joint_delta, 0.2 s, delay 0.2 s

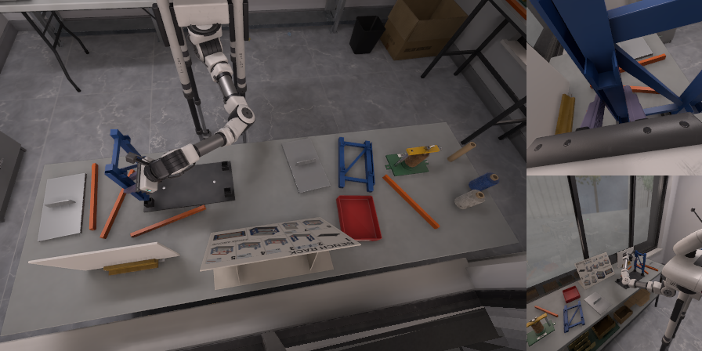R joints -20 74 62 80 77 69 40, 812 -333 203, -2 -84 -55, -100 3 0, 32. Torso joints 687. Base. Camera 1215 17 981, -42 13 -90, 19 98 5

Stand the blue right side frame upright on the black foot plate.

R501478498491496485522468
